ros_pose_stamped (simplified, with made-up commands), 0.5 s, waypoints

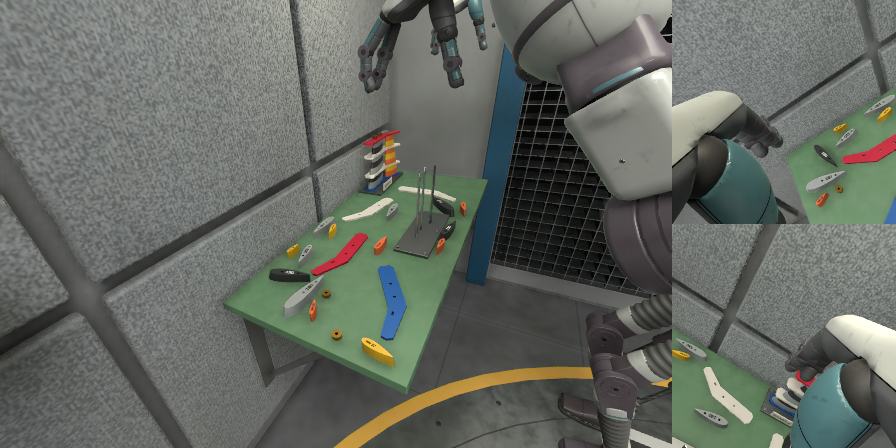R 694 -118 1417, 0 1 -100, 100 0 0, 119, tips 21 -14 152, 30 130 154, 6 130 155. L 647 455 1377, 0 0 -100, -100 0 0, 119, tips 21 14 152, 30 -130 154, 6 -130 154. Base. Camera 462 1007 1422, 48 -73 -49, -85 -51 -8
right_pose: {position: {x: 0.6942, y: -0.1177, z: 1.4166}, orientation: {x: -0.707, y: -0.707, z: -0.001, w: 0.002}}
right_gripper: {position: 0.1190}
right_thumb: {thumb_x: 0.0213, thumb_y: -0.0136, thumb_z: 0.1519}
right_index: {index_x: 0.0300, index_y: 0.1296, index_z: 0.1536}
right_middle: {middle_x: 0.0057, middle_y: 0.1303, middle_z: 0.1545}
left_pose: {position: {x: 0.6469, y: 0.4549, z: 1.3775}, orientation: {x: -0.707, y: 0.707, z: 0.001, w: 0.002}}
left_gripper: {position: 0.1190}
left_thumb: {thumb_x: 0.0215, thumb_y: 0.0137, thumb_z: 0.1519}
left_index: {index_x: 0.0299, index_y: -0.1297, index_z: 0.1536}
left_middle: {middle_x: 0.0058, middle_y: -0.1302, middle_z: 0.1545}
base: {forward: 0.0000, left: 0.0000, turn_left: 0.000}

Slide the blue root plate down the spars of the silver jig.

right_pose: {position: {x: 0.6941, y: -0.1178, z: 1.4168}, orientation: {x: -0.707, y: -0.707, z: 0.000, w: 0.001}}
left_pose: {position: {x: 0.6466, y: 0.4547, z: 1.3782}, orientation: {x: -0.707, y: 0.707, z: 0.000, w: 0.000}}
left_gripper: {position: 0.0873}
left_index: {index_x: 0.0217, index_y: -0.1296, index_z: 0.1525}
left_middle: {middle_x: 0.0078, middle_y: -0.0558, middle_z: 0.1032}
base: {forward: 0.0001, left: -0.0001, turn_left: 0.000}
